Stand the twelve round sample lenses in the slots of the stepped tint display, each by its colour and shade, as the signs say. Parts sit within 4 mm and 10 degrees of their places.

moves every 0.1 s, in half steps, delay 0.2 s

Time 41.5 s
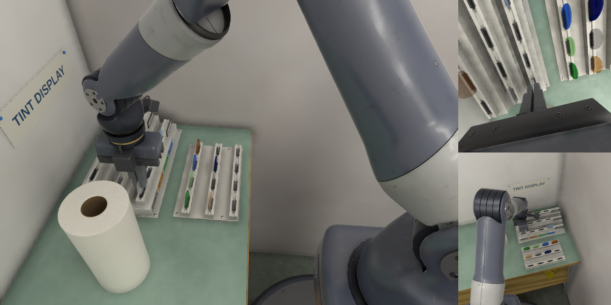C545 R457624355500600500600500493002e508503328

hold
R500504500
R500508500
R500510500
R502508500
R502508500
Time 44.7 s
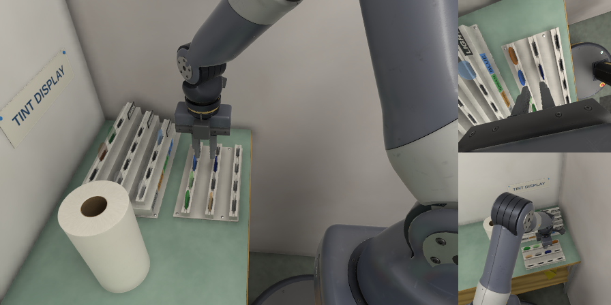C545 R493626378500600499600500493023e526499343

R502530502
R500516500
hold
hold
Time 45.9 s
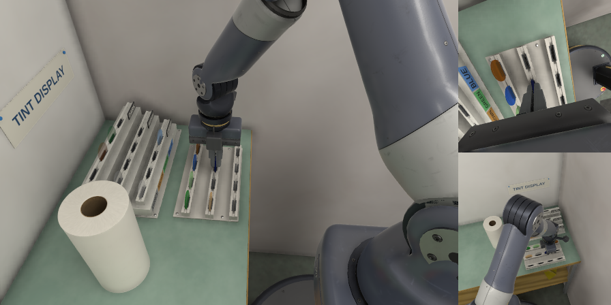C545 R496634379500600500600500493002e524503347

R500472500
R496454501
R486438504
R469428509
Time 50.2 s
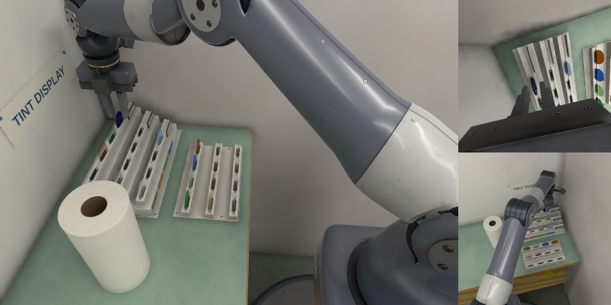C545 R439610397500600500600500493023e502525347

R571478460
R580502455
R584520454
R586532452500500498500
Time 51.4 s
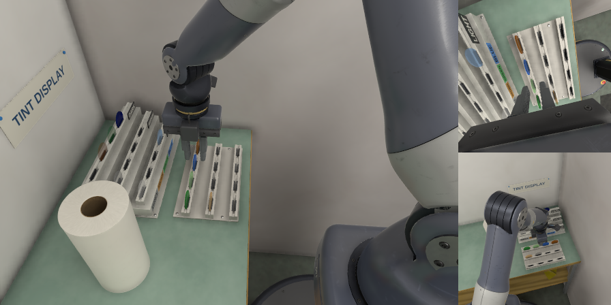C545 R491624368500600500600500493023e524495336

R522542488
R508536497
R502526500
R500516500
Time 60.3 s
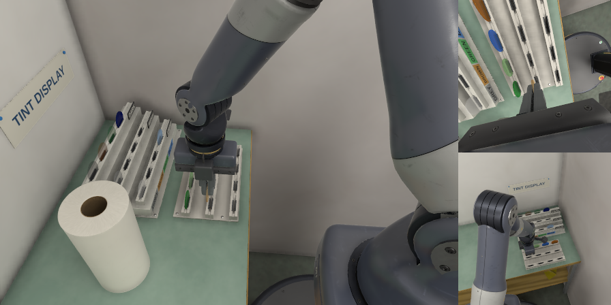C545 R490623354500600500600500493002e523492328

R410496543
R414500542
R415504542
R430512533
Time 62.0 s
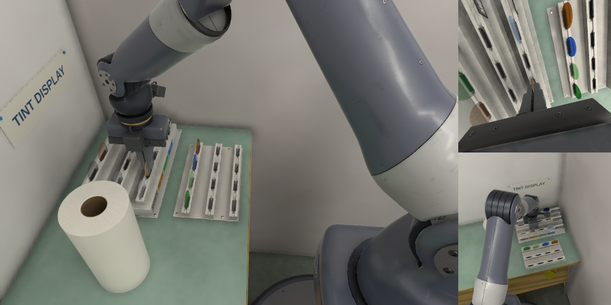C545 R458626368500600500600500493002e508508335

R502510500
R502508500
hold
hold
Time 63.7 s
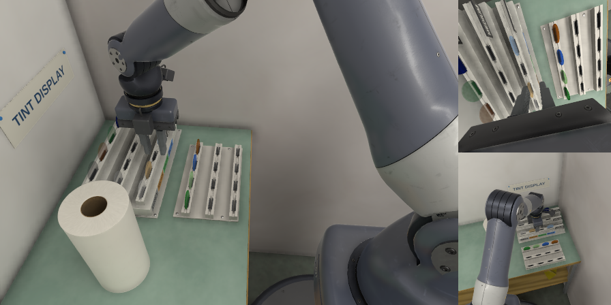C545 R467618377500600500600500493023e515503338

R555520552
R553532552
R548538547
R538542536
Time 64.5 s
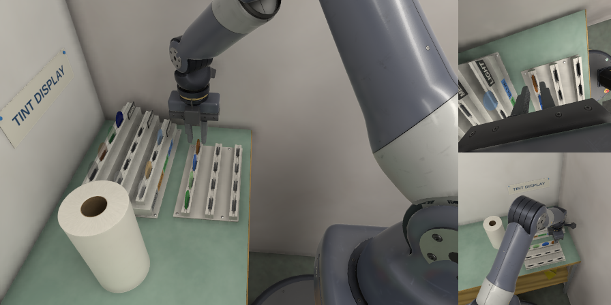C545 R484632394500600500600500493023e520510351

hold
hold
hold
R502500498500500500477
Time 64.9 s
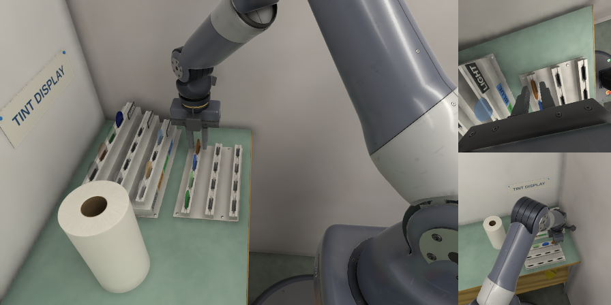C545 R484634394500600500600500493023e519511352

hold
hold
R500498500
hold
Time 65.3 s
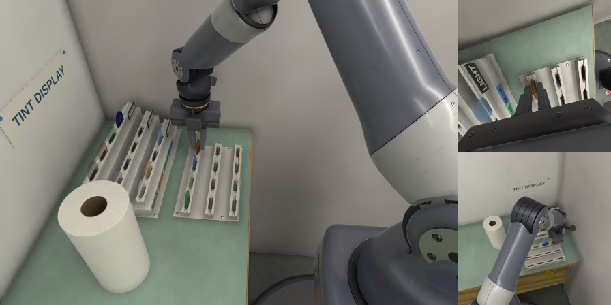C545 R484634394500600500600499493004e519511352

hold
R502490498
R502472498
R493452495
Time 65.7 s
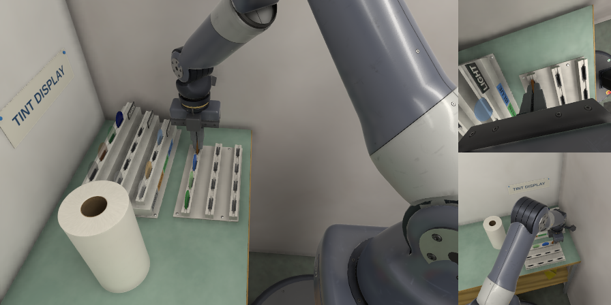C545 R484634394500600500600500493002e520511352

R479436485
R461426472
R443428460
R432444454
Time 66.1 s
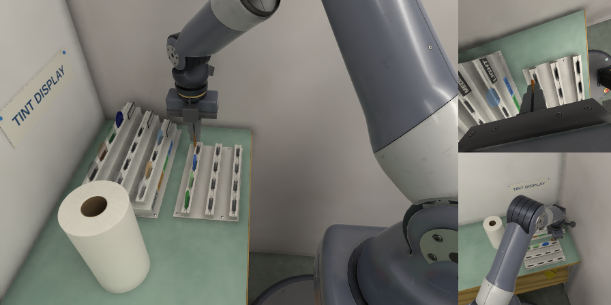C545 R479620391500600500600500493002e521504346

R427472451
R427492451
R427498451
R432504452
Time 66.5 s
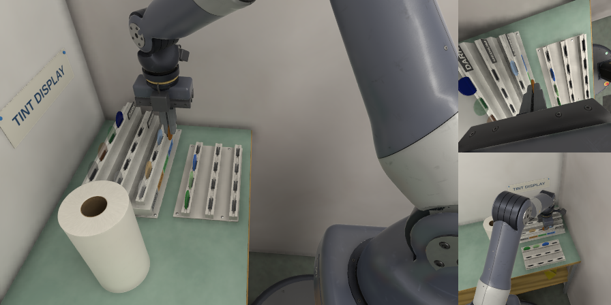C545 R466613382501600500600499493002e515503338

R432512452500500502500
R443520460
R468520477
R488516490
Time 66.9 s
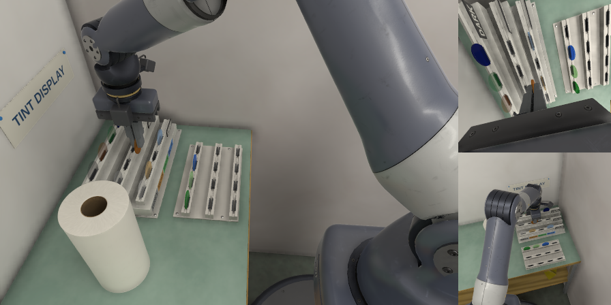C545 R450615371500600500600500493002e507508334

R495508497
hold
hold
hold
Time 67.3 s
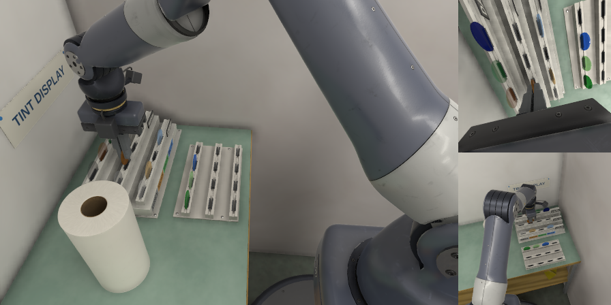C545 R447618369500600500600500493002e505510334

R504500499
R504504499
R502508500
R500510500
R500510500
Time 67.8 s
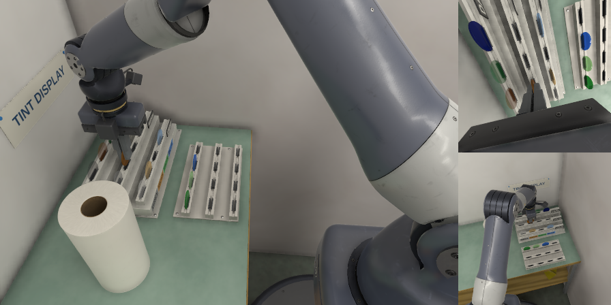C545 R447619369500600500600500493002e505510334

R502510500
R502508500
hold
R502502500
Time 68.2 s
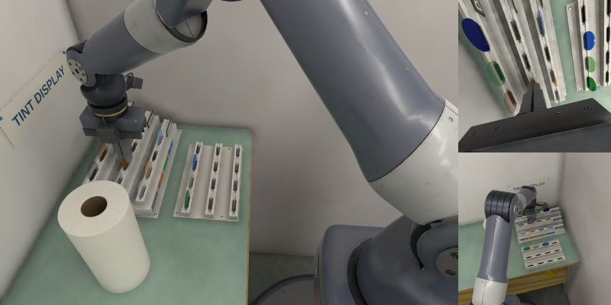C545 R447621369500600500600500493002e504511334

hold
hold
R502498500500500500512
hold
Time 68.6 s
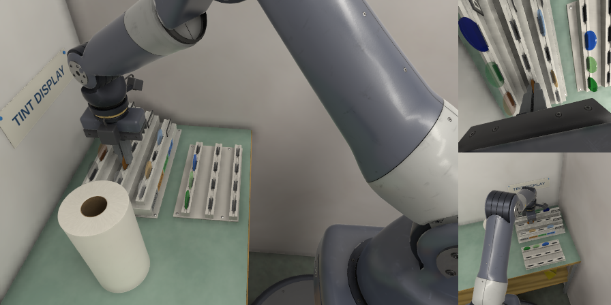C545 R447622369500600500600500493002e504511334

hold
hold
R502494500500500500509
R502480500
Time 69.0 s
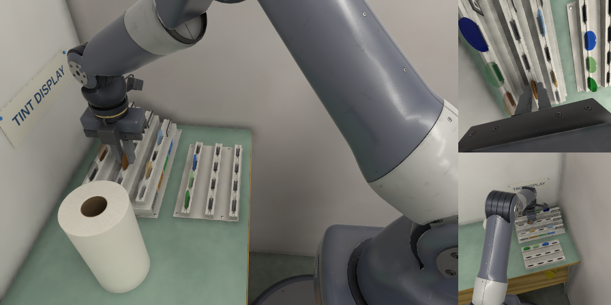C545 R447622369500600500600500493018e504511334

R504464499
R517456503
R534458511
R555478516
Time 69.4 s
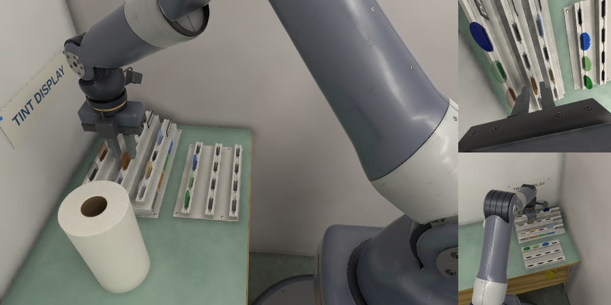C545 R448615370500600500600500493023e507508333

R568502520
R574522523
R576532522
R576540520
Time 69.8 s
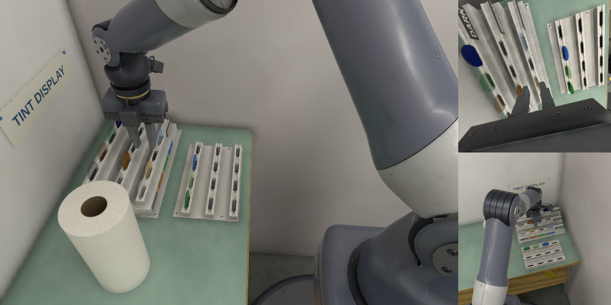C545 R462615374500600500600500493023e514502335

R574540521
R568540520
R559540517
R540542512
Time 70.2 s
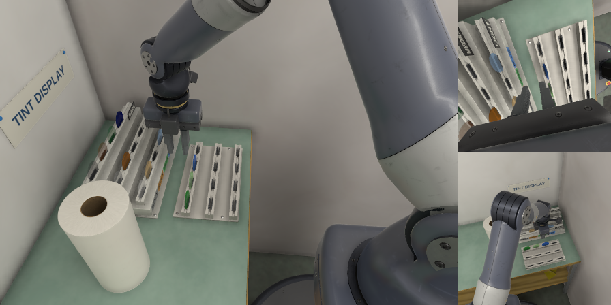C545 R478624379500600500600500493023e519502341

R517540503
R504530499
R502520500
R500508500
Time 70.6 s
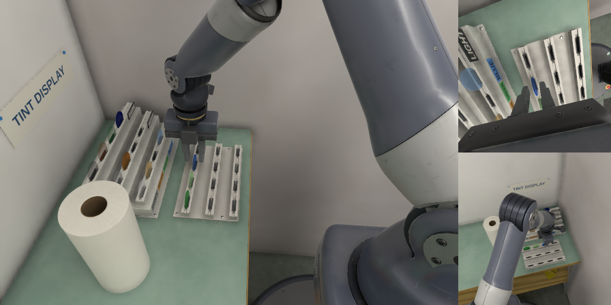C545 R483633380500600500600500493023e518506345

hold
hold
hold
R502500500500500500477
hold
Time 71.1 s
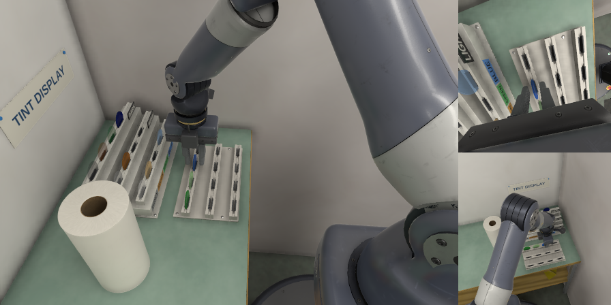C545 R483634380500600500600500493023e518507345

hold
R500498498
hold
hold
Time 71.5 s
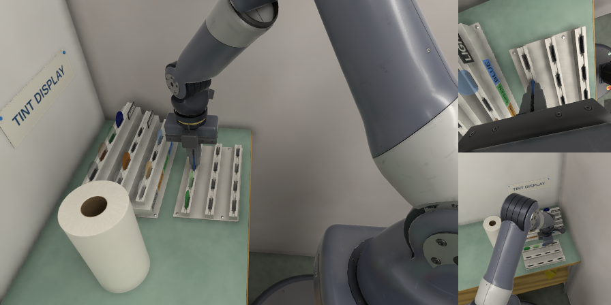C545 R483634380500600500600500493002e517507345

R502488500
R502468500
R490444504
R474426512
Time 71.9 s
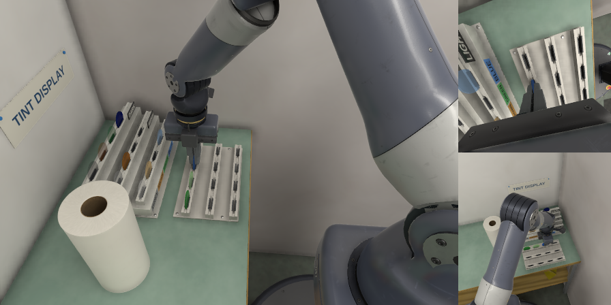C545 R483631380500600500600500493002e519505344

R451428524
R430440533
R417458541
R415482542
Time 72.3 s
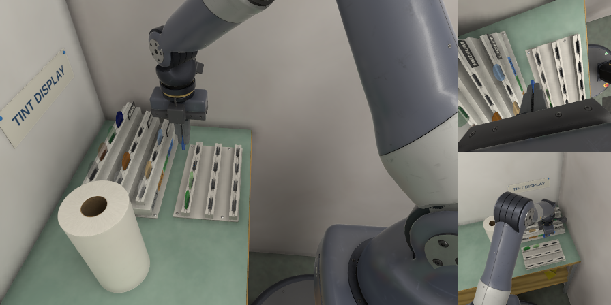C545 R473616385500600500600500493002e519502341

R415500540
R419506539
R436510530
R464518518
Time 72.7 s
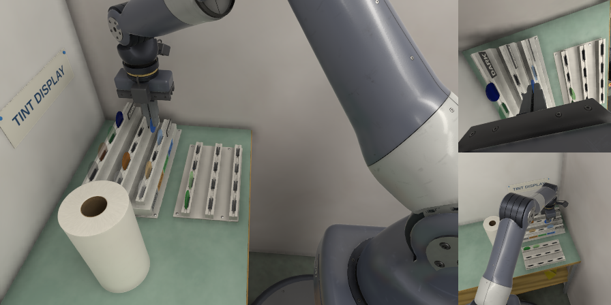C545 R454614394501600500600499493002e510515346

R485516508
R496508503
hold
hold
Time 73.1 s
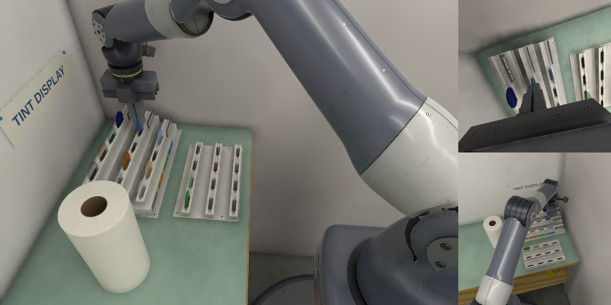C545 R449618397500600500600500493002e506521348

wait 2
R500502498
R500506498
R502508498
R502508500
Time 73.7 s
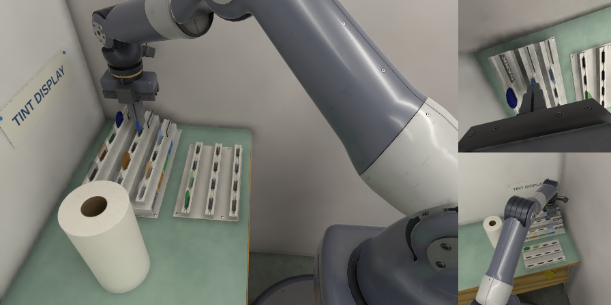C545 R449618397500600500600500493002e506521348

R502508500
R502508500
R502508500
R502506500
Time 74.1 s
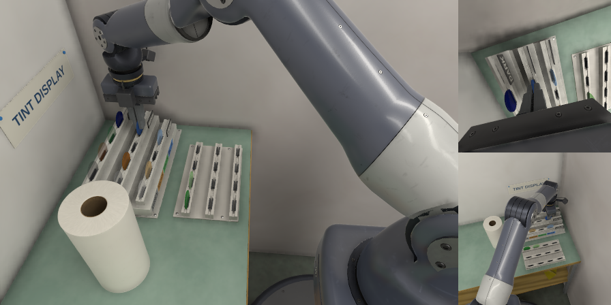C545 R449621397500600500600500493002e505522348

hold
hold
hold
R502498498500500500512
hold
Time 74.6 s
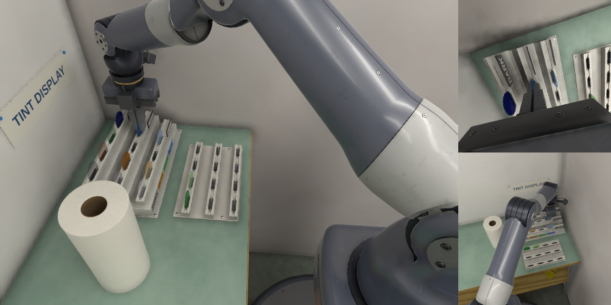C545 R449622397500600500600500493002e505523348

hold
hold
R502488500500500500509
R500470500
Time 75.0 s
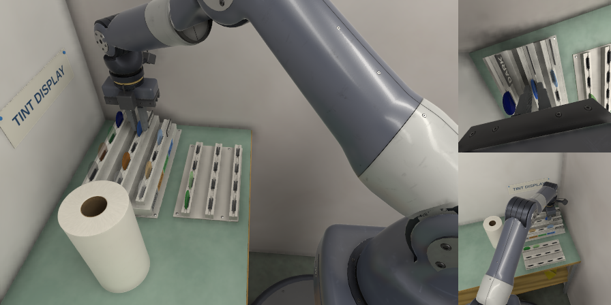C545 R449622396500600500600500493018e505523348

R509456493
R523454480
R543462463
R559482448
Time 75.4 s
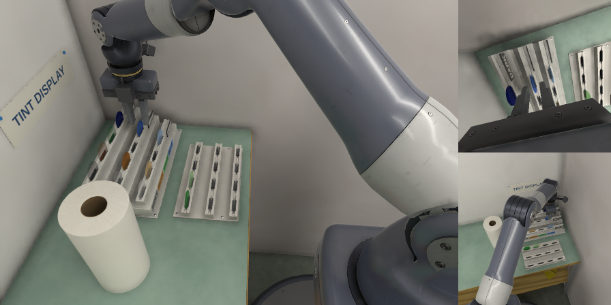C545 R451614395500600500600500493023e508517346

R567500439
R569514436
R571526436
R571540438
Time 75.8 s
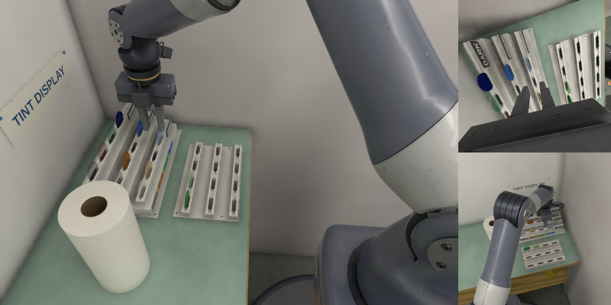C545 R466614381500600500600500493023e516503339

R568548441
R560550444
R546550458
R523548480
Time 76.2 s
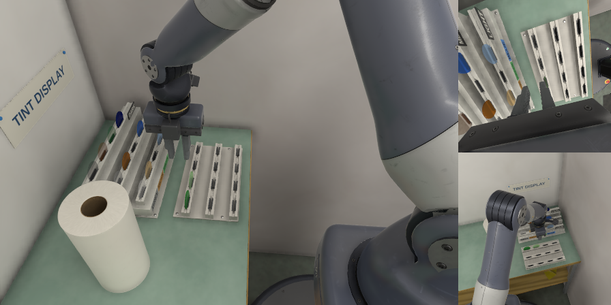C545 R479624369500600500600500493023e519499336

R509542493
R504532497
R502518500
hold
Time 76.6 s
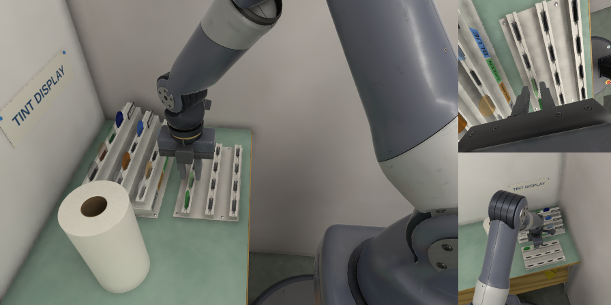C545 R482633366500600500600500493023e516503338

hold
hold
R500498498500500500477
hold
hold
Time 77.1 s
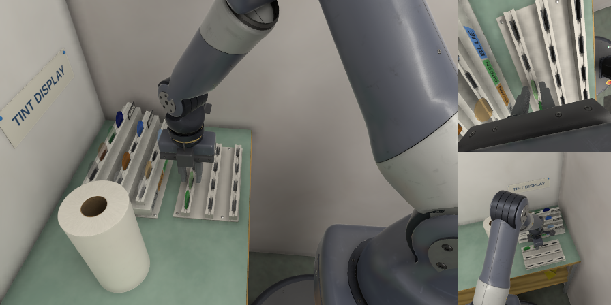C545 R482634366500600500600500493023e515503339

hold
hold
hold
hold
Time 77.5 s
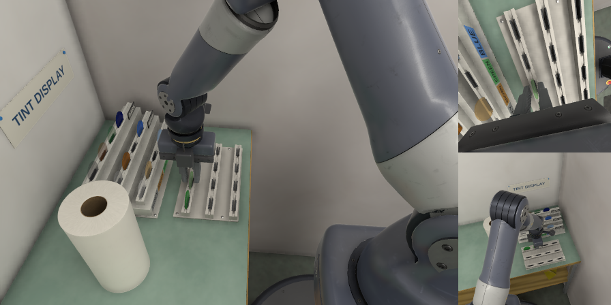C545 R482634366500600500600500493008e515503339

hold
R502490500
R502472500
R495452505
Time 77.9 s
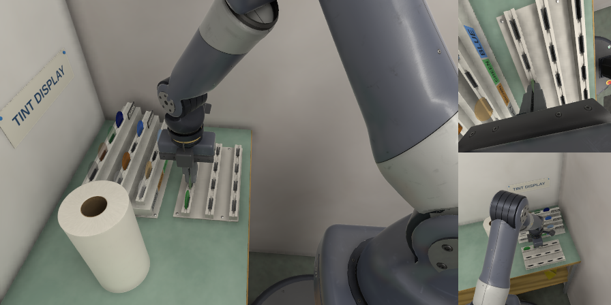C545 R482633366500600500600500493002e516503338

R485438510
R465442524
R441460540
R427484552
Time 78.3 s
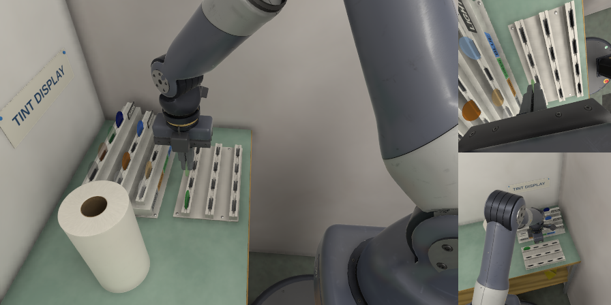C545 R478621369500600500600500493002e519498335

R424506555
R434518545
R456524529
R478518516
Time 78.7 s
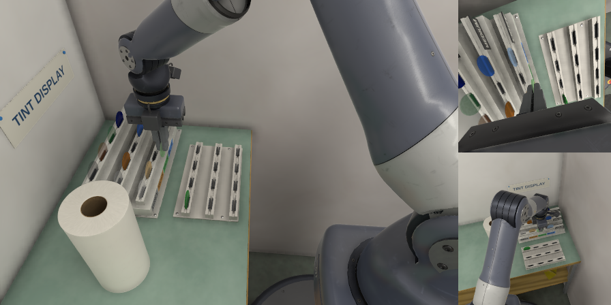C545 R462621380501600499600499493002e512508340

R495508507
R502500500
hold
hold
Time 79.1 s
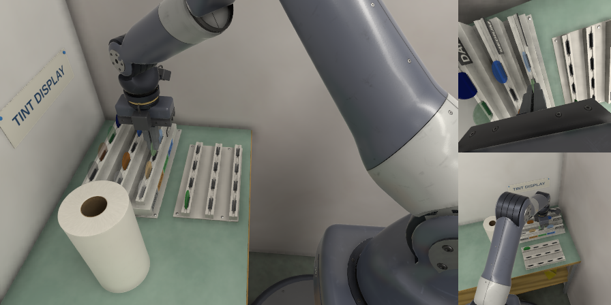C545 R459624382500600500600500493002e510511342

R500500500
R500504500
R500506498
R502508498
R502510500
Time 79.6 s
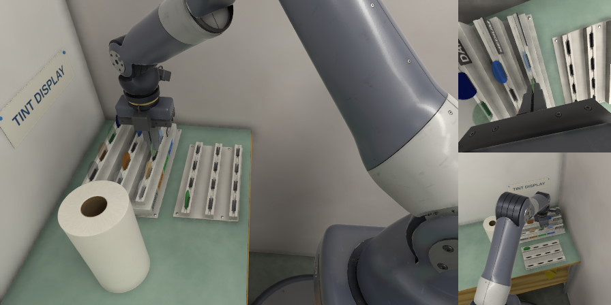C545 R459625382500600500600500493002e509512342

R502510500
R500510500
R502510500
R502506500
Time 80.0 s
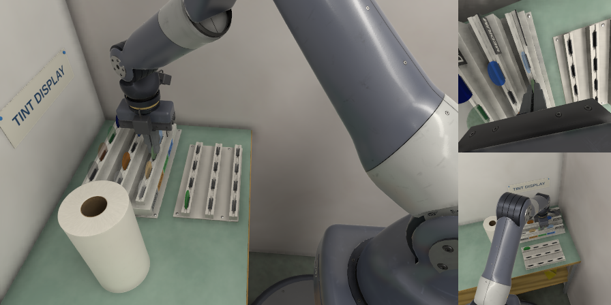C545 R459627382500600500600500493002e508513343

hold
hold
R502504500500500500512
hold
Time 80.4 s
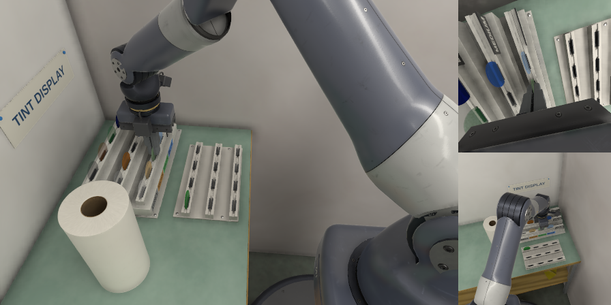C545 R459628382500600500600500493002e508513343

hold
hold
R502486498500500500509
R502464498
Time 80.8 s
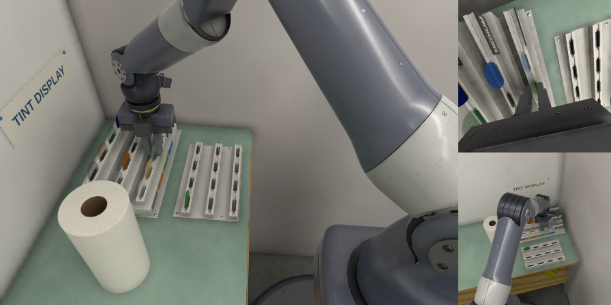C545 R459628382500600500600500493018e508514343

R503448495
R508444489
R520458475
R534480458
